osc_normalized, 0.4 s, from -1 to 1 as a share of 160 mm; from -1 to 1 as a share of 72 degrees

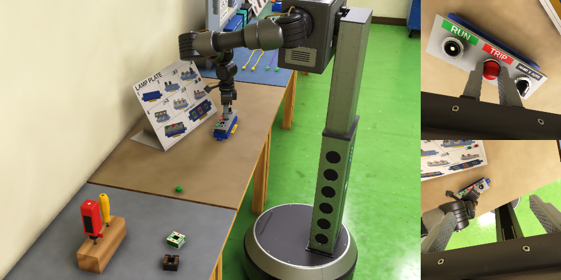R 450 -51 502, 0 0 -100, -14 -99 0, 110. L 373 95 73, 0 0 -100, 41 -91 0, 23. Base. Camera -379 1968 1166, 35 -78 -52, -92 -40 0

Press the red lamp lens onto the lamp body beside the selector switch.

[0.000, 0.000, 0.000, 0.000, 0.000, 0.000, -1.00, 0.000, 0.001, 0.057, 0.000, 0.000, 0.000, 1.00, 0.000, 0.000, 0.000]
